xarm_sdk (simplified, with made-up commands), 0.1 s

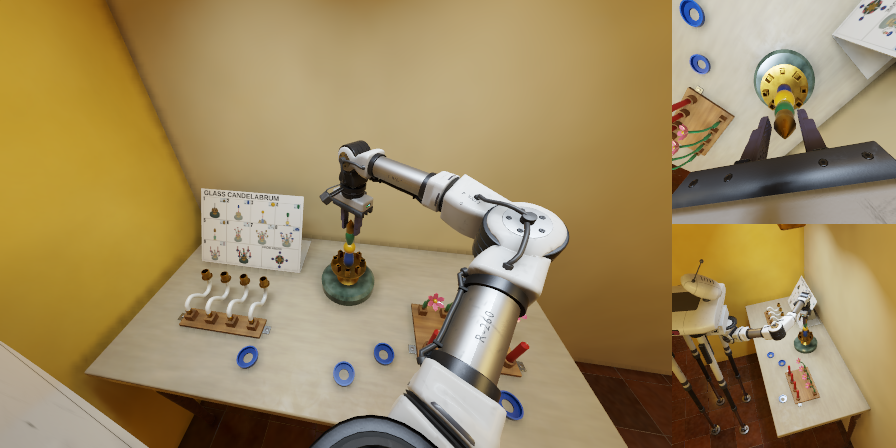R 761 188 1051, 0 0 -100, 39 92 0, 38. Base. Camera 250 32 1481, 73 29 -62, 37 -93 0
arm.set_servo_cartesian([761.1, 187.8, 1051.4, 180.0, 0.0, 157.2])
arm.set_gripper_position(292)
base.move(0.0, 0.0, 0.0)

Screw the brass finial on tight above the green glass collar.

arm.set_servo_cartesian([760.7, 188.8, 1051.5, 180.0, 0.0, 186.7])
